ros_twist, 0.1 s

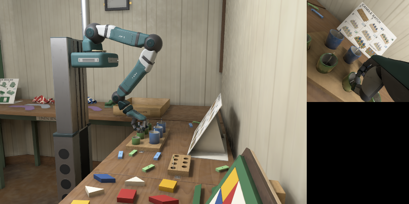R 317 -30 58, 7 -1 -100, 98 -18 7, 0, tips 18 38 105, 20 51 107, 7 45 63. Base. Camera 534 -1296 456, -11 98 -17, 99 11 0

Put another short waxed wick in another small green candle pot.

twist: {linear: {x: 0.000, y: 0.000, z: 0.000}, angular: {x: 0.00, y: 0.00, z: 0.00}}
gripper: {position: 0.000}
thumb: {thumb_x: 0.001, thumb_y: -0.027, thumb_z: -0.001}
index: {index_x: -0.004, index_y: 0.026, index_z: 0.000}
middle: {middle_x: 0.000, middle_y: 0.000, middle_z: 0.000}
cmd_vel: {linear: {x: 0.000, y: 0.000}, angular: {z: 0.00}}
